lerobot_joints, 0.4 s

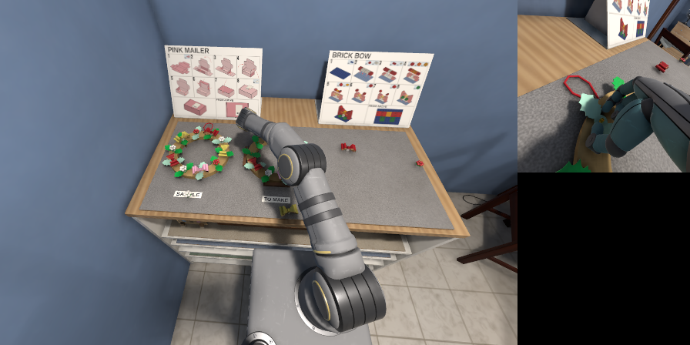R joints -17 64 17 52 -62 69 133, 650 149 877, 33 8 -94, 23 -97 0, 10, tips 14 23 91, 15 55 92, 5 37 61. Torso joints 541. Base. Camera 13 164 1503, 58 3 -81, 6 -100 0
{"j1.pos": -17.3, "j2.pos": 64.5, "j3.pos": 17.5, "j4.pos": 51.6, "j5.pos": -62.1, "j6.pos": 68.6, "j7.pos": 133.5, "grip.pos": 13, "thumb_x.pos": 14.4, "thumb_y.pos": 23.0, "thumb_z.pos": 90.7, "index_x.pos": 15.0, "index_y.pos": 55.1, "index_z.pos": 91.8, "middle_x.pos": 5.0, "middle_y.pos": 36.8, "middle_z.pos": 61.5, "t1.pos": 541.5, "forward.pos": 0.0, "left.pos": 0.0, "turn_left.pos": 0.0}

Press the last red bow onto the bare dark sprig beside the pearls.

{"j1.pos": -4.1, "j2.pos": 49.3, "j3.pos": 21.9, "j4.pos": 71.8, "j5.pos": -64.9, "j6.pos": 57.0, "j7.pos": 121.0, "grip.pos": 13, "thumb_x.pos": 14.4, "thumb_y.pos": 22.3, "thumb_z.pos": 90.8, "index_x.pos": 14.0, "index_y.pos": 56.1, "index_z.pos": 91.8, "middle_x.pos": 4.7, "middle_y.pos": 36.9, "middle_z.pos": 61.8, "t1.pos": 540.8, "forward.pos": 0.0, "left.pos": -0.2, "turn_left.pos": 0.0}
